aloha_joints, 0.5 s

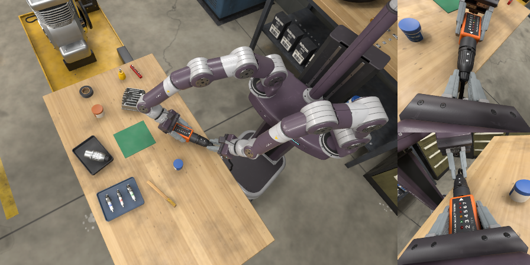R joints 33 63 24 48 -150 -95 -156, 427 -300 29, -30 78 -55, 93 36 0, 56. L joints -39 20 57 82 -55 -29 -149, 380 -180 27, 21 -67 -71, -93 -37 7, 24. Torso joints 729. Base. Camera 773 -1 1060, -35 -23 -91, -70 71 9
[-0.675, 0.345, 0.991, 1.425, -0.955, -0.504, -2.594, 0.26, 0.583, 1.102, 0.411, 0.841, -2.626, -1.664, -2.716, 0.60, 0.729, 0.000, 0.000, 0.000]

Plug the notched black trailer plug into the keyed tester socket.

[-0.690, 0.361, 0.992, 1.393, -0.935, -0.512, -2.599, 0.00, 0.582, 1.093, 0.430, 0.862, -2.600, -1.648, -2.720, 0.49, 0.729, 0.000, 0.000, 0.000]
